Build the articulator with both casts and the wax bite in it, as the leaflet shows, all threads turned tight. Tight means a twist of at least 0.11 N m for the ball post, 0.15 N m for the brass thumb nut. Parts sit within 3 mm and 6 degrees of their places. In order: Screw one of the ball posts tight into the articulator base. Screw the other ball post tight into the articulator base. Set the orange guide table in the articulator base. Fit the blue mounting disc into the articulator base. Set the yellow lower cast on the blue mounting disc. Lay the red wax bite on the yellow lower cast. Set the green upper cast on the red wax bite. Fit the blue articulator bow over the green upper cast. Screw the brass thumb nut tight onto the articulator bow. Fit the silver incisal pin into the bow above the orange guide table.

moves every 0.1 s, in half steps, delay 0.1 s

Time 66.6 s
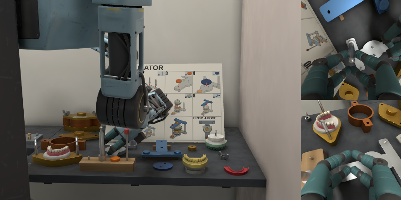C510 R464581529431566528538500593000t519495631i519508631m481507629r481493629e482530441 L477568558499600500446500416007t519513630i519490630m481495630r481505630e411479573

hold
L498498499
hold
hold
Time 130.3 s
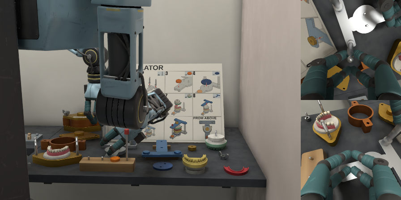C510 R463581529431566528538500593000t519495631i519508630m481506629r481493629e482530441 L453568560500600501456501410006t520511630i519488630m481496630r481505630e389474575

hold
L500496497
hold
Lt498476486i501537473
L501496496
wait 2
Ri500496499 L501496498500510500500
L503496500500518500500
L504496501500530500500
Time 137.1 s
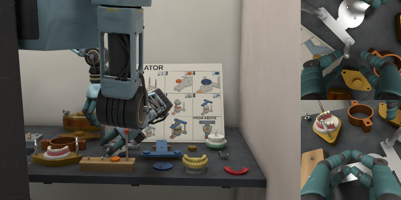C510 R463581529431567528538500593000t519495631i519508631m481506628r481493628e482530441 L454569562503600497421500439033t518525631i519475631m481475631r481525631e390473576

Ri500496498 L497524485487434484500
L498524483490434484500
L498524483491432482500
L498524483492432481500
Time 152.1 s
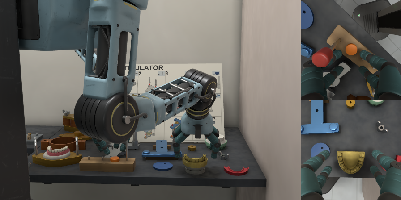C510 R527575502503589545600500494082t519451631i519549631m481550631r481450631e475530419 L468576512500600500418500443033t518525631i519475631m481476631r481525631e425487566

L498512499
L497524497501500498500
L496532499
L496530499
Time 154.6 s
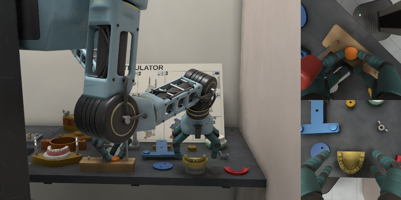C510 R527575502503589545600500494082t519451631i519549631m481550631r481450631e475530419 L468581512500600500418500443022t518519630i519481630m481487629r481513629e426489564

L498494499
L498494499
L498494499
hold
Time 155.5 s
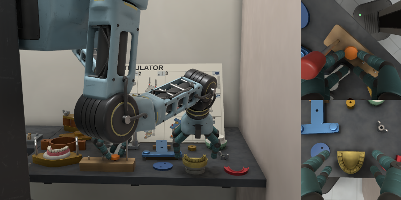C510 R527575502503589545600500494082t519451631i519549631m481550631r481450631e475530419 L468578512500600500418500443022t518519630i519481630m481487629r481513629e426488565

L492456516
L480460546
L470474574
L472504588500502500500
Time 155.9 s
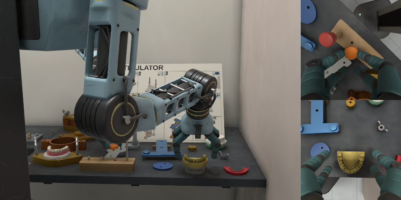C510 R527575502503589545600500494082t519451631i519549631m481550631r481450631e475530419 L466572516501600500418501443022t518519630i519481630m481487629r481513629e423484568

L480532582
L488550555
L496550527
L499536507
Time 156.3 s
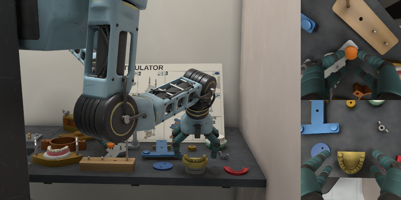C510 R527575502503589545600500494082t519451631i519549631m481550631r481450631e475530419 L463576529501600500417500444022t518519630i519481630m481487629r481513629e414481572

L500518500503500500500
hold
hold
hold
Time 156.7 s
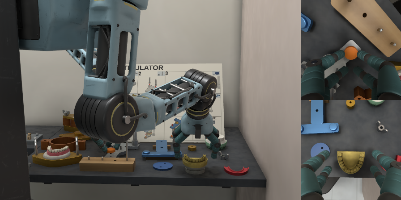C510 R527575502503589545600500494082t519451631i519549631m481550631r481450631e475530419 L463580530500600501417501444022t518519630i519481630m481487629r481513629e414483571

L498502499
L500506497498502499500
L500510497
L498512499
L498512499
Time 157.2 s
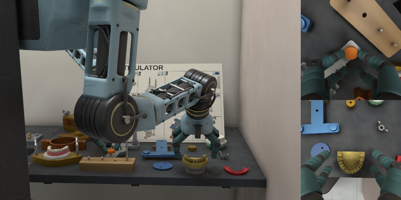C510 R527575502503589545600500494082t519451631i519549631m481550631r481450631e475530419 L463581529501600500417501445022t518519630i519481630m481487629r481513629e414484571

L498510499
L498510499
L498508499
L498506499i500508498m500501500r500499500
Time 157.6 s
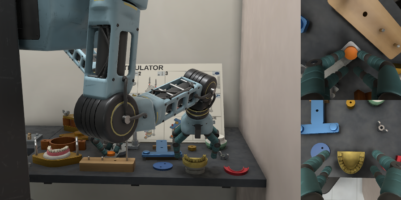C510 R527575502503589545600500494082t519451631i519549631m481550631r481450631e475530419 L463583529501600500417501445022t518519630i519481630m481487629r481513629e415485570

hold
hold
hold
Lt500497500i500506498
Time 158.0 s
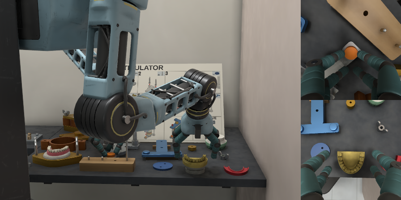C510 R527575502503589545600500494082t519451631i519549631m481550631r481450631e475530419 L463584529501600500417501445022t518519630i519481631m481488629r481512629e415485570

Lt500499500i500502499
Lt500501500i500499500m500499500r500501500
Lt500503499i500497500m500496500r500504500
Lt500504500i500496500m500495500r500505500
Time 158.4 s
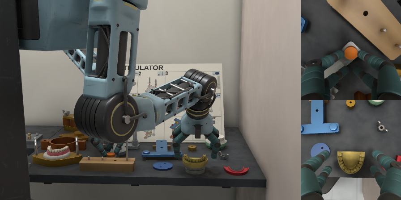C510 R527575502503589545600500494082t519451631i519549631m481550631r481450631e475530419 L463584529501600500417501445025t518520631i519480631m481488629r481512629e415485570

Lt500503500i500497500m500496500r500504500
Lt500501500m500494501r500506501
Lm500493502r500507502
Lt500501500i500499500m500493502
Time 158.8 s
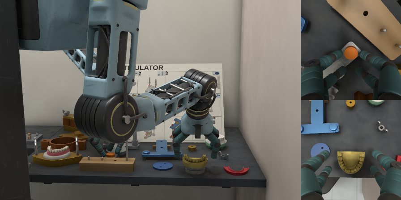C510 R527575502503589545600500494082t519451631i519549631m481550631r481450631e475530419 L463584529501600500417501445031t518523630i519477631m481483629r481518629e415485570

Lt500501501r500505502
Lm500497501r500503501
hold
Lm500498500
Lr500501500
Lm500499500
R498506499 L498492499
R498516499500502500500 L498478499
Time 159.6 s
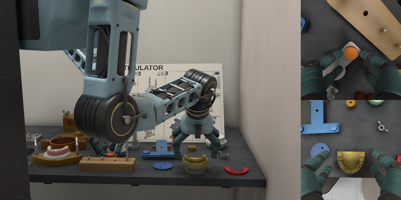C510 R527575502503589545600500494082t519451631i519549631m481550631r481450631e475530419 L463584529501600500417501445032t518524631i519476631m481476631r481524631e415485570

R498530499501504498500 L498468499
R498538499501506498500 L500464497
R498542499 L498470499
R498536499
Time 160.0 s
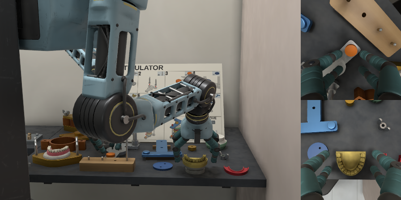C510 R527579502504589545600500492082t519451631i519549631m481550631r481450631e475530419 L463579529501600500417501445032t518524631i519476631m481476631r481524631e414483571

R498528499
hold
hold
hold
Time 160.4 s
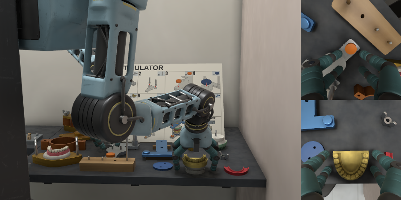C510 R527584502504589545600500491082t519451631i519549631m481550631r481450631e474530419 L463577529501600500417501445032t518524631i519476631m481476631r481524631e413482572

hold
Rt500512500i500488500m500488500r500512500 L500498497
hold
Rt500511500i500488500m500488500r500511500
Rt500499500i500499500m500488500r500511500
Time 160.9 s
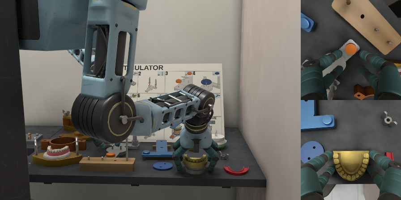C510 R527584502504589545600500491067t519459631i519542631m481541631r481459631e474530419 L463577529501600500417501445032t518524631i519476631m481476631r481524631e413482572

Ri500501500m500488500r500512500
Rm500488500r500512500
Ri500499500m500496500r500505500
Rt500506500i500490500m500494499r500506499
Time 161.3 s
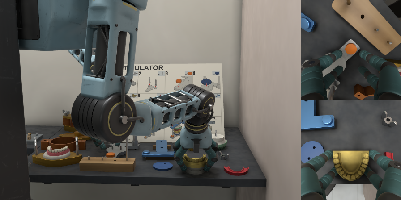C510 R527584502504589545600500491069t519458631i519543631m481531632r481469632e474530419 L463577529501600500417501445032t518524631i519476631m481476631r481524631e413482572

Rt500512499i500482499m500486497r500513497
Rt500515498i500478497m500481494r500519494
Rr500518495
Ri500479497m500482495
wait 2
Lt500502501i500498501m500498501r500502501
Lt500512503i500488503m500488503r500512503
Lt500527503i500473503m500473503r500527503
Lt500533500i500464500m500464500r500536500
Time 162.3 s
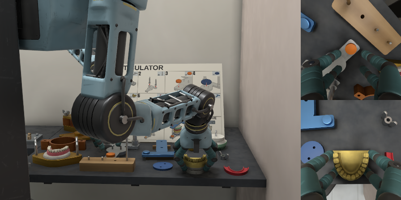C510 R527584502504589545600500491064t519460631i519541631m481529631r481471631e474530419 L463577529501600500417501445044t518531633i519471632m481470633r481529633e413482572

Lt500530497i500468498m500468498r500532498
Li500479497
Lt500509498
Lr500504498
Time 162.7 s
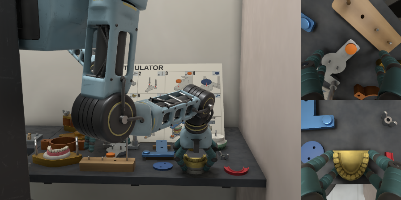C510 R527584502504589545600500491064t519460631i519541631m481529631r481471631e474530419 L463577529501600500417501445111t518564632i519437632m481436632r481563632e413482572

Lm500498499r500502499
R503490500 Lt500488499i500511499m500511499r500489499
R512476502 Lt500488500
R534462509 Lt500489500i500511500m500511500r500489500
R563456521 Lt500489500i500511500m500510500r500490500
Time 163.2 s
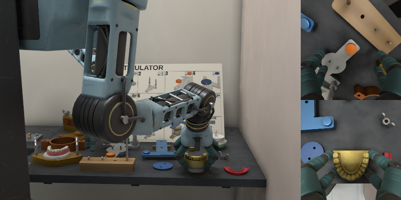C510 R528582502504589545600500491064t519460631i519541631m481529631r481471631e475530420 L463577529501600500417501445095t518555631i519444631m481444631r481556631e413482572

R587458533 Lt500489498i500512499m500511500r500489500
R600462536 Lt500489495i500511496m500511497r500489497
R594470533 Lt500487487i500511490m500510492r500490492
R575478525 Lt500494491i500510489m500513485r500487485
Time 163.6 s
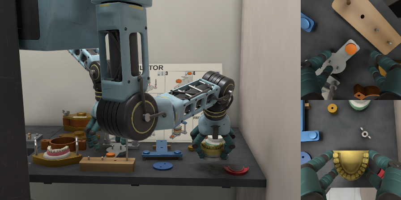C510 R542576507504589545600500491064t519460631i519541631m481529631r481471631e485531426 L463577529501600500417501445070t518543628i519456630m481455630r481545630e413482572

R549486517 L501490498500494500500t500495492i500505491m500505491r500495491
R525492508 L508476499500484500500t500495494i500505493m500505492r500495492
L521456499500468500500t500497497i500502497m500501498r500499498
L538438500500450500500t500498500i500504499m500505499r500496499
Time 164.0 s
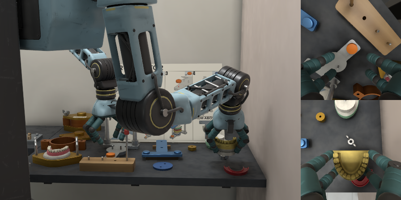C510 R551574510504589545600500491064t519460631i519541631m481529631r481471631e493531432 L464575529501600500419501441054t518534618i519464619m481464619r481536619e413482572

L551422498500432500500t500499499i500503497m500504497r500496497
L561412498498422499500t500498499i500503499m500503499r500497499
L564410498498416499500t500496498i500505499m500504499r500495499
L565412496500412500500t500501500i500499500m500499500r500501500
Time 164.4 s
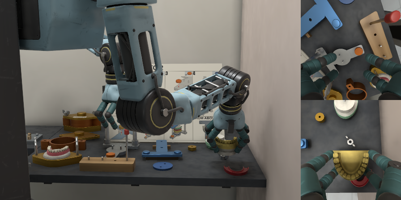C510 R551574510504589545600500491064t519460631i519541631m481529631r481471631e493531432 L472563530501600500447501415048t518532617i519468617m481468617r481532617e415479572

L567430491500406500500t500499500i500502499m500502499r500498499
L568454483500400500500t500501499i500499498m500499498r500501498e556496479
L567490472500398500500
L563528461500402500500i500499499
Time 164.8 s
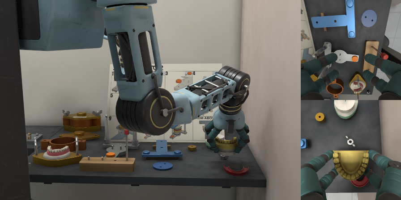C510 R551574510504589545600500491064t519460631i519541631m481529631r481471631e493531432 L484552528500600500498500400046t518531616i519469616m481469616r481531616e422477570

L559558453500408500500
L555580449501414498500
L552590447501418498500
L550596445500422497500
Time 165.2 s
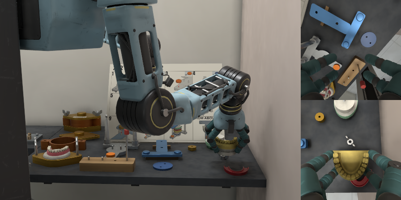C510 R551574510504589545600500491064t519460631i519541631m481529631r481471631e493531432 L494561521499600500549501413047t518532615i519468615m481468616r481532615e432483563

L547596446500424497500
L545594449500428497500
L537584458501440498500
L524570471501460498500
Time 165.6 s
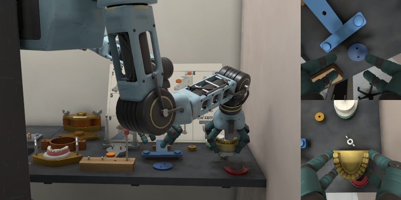C510 R551574510504589545600500491064t519460631i519541631m481529631r481471631e493531432 L502577512499600500581501441047t518532615i519468615m481468615r481532615e440494551

L513550485503478497500
L502530494
hold
hold
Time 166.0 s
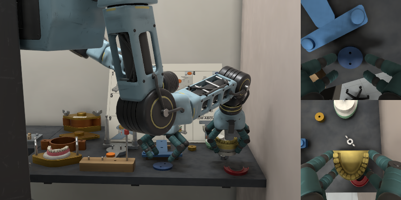C510 R551574510504589545600500491064t519460631i519541631m481529631r481471631e493531432 L505585510499600501588501453047t518532615i519468615m481468615r481532615e443499543

hold
hold
L497512500498500499500
L497524500
L496534499
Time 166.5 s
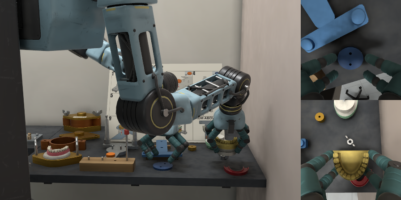C510 R551574510504589545600500491064t519460631i519541631m481529631r481471631e493531432 L505585510500600501588500453047t518532615i519468615m481468615r481532615e443500543

L496532499
L497522500
hold
hold
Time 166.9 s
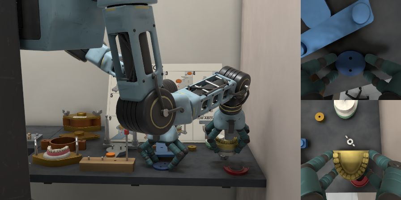C510 R551574510504589545600500491064t519460631i519541631m481529631r481471631e493531432 L505591510500600500588500453047t518532615i519468615m481468615r481532615e443502540

hold
L497502500t500495496i500505496m500505496r500495496
L497504500
L497506500
Lt500500501i500501500m500501500r500499500
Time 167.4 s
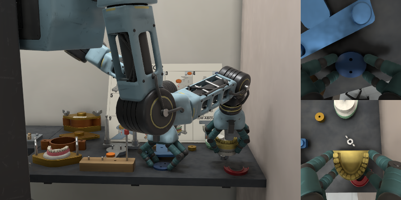C510 R551574510504589545600500491064t519460631i519541631m481529631r481471631e493531432 L505591510500600500588500453041t519528612i519471613m481471613r481529613e443502540

L496504499t500499501i500503500m500503500r500497500
Lt500498500i500504500m500504500r500496500
L497502500t500497499i500505499m500505499r500495499
L497500500
L497498500
L497496500
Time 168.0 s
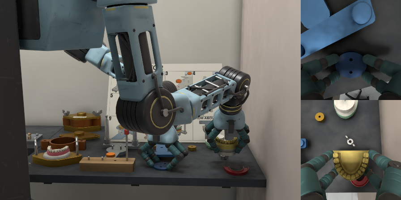C510 R551574510504589545600500491064t519460631i519541631m481529631r481471631e493531432 L505591510500600500588500453038t518527612i519473613m481472613r481528613e443502540

L498496499
L497496500
Rm500483496r500516496 Lt500497498i500504497m500504497r500495497
Li500505497m500505497
Lt500496498i500506497m500506497r500494497
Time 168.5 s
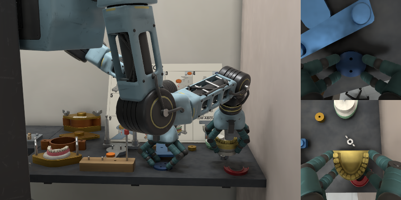C510 R551574510504589545600500491064t519460631i519541631m481529631r481471631e493531432 L505591510500600500588500453036t518526612i519474612m481474612r481526612e443502540

L497498497i500507497m500507497r500493497
hold
hold
L496474502
L495444506
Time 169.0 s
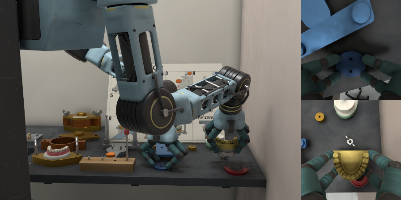C510 R551574510504589545600500491064t519460631i519541631m481529631r481471631e493531432 L505590510500600500588500453036t518526611i519474612m481474612r481526612e443502541

L495404512
L493374515
L492352519
L491340521
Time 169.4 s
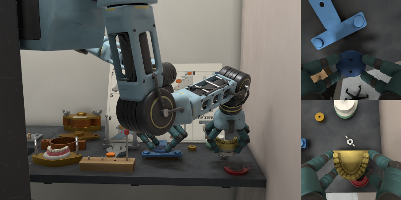C510 R551574510504589545600500491064t519460631i519541631m481529631r481471631e493531432 L504575511501600500588499453036t518526611i519474612m481474612r481526612e442497547

L483340527499508502500
L474348538499520502500
L454376556499540502500
L439408574500560503500
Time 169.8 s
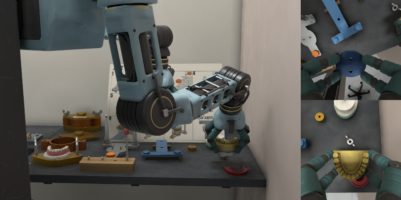C510 R551574510504589545600500491064t519460631i519541631m481529631r481471631e493531432 L501547518501600500584499445036t518526611i519474612m481474612r481526612e437482560

L423446587500578503500
L417472595500588503500
L413488597500592503500
L413496597500594503500
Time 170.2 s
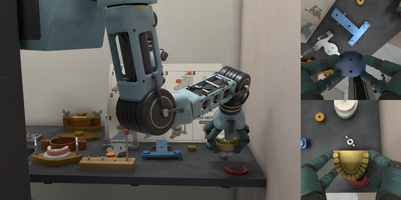C510 R551574510504589545600500491064t519460631i519541631m481529631r481471631e493531432 L490541530501600500556499417036t518526611i519474612m481474612r481526612e427477568

L414502595500594503500
L415514588499592502500
L421548567499582502500
L434586542500568500500
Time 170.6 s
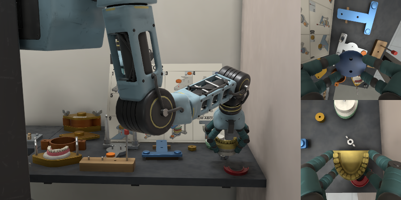C510 R551574510504589545600500491064t519460631i519541631m481529631r481471631e493531432 L477542546500600499507499400036t518526611i519474612m481474612r481526612e409474575

L455622507502544501500
L475642480502524501500
L488648461
L493644455
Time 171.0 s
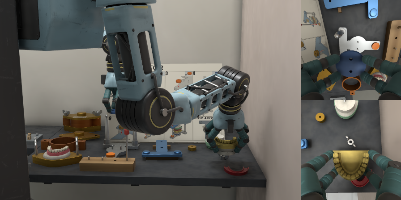C510 R551574510504589545600500491064t519460631i519541631m481529631r481471631e493531432 L469561548499600499481499402036t518526611i519474612m481474612r481526612e402479574

L495620462
L494590472
L497554485
hold
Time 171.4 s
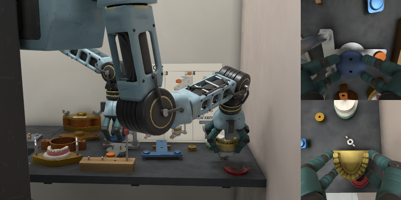C510 R551574510504589545600500491064t519460631i519541631m481529631r481471631e493531432 L469581542499600499481499402036t518526611i519474612m481474612r481526612e407491570

hold
hold
hold
L498500499501500498500
L498502499
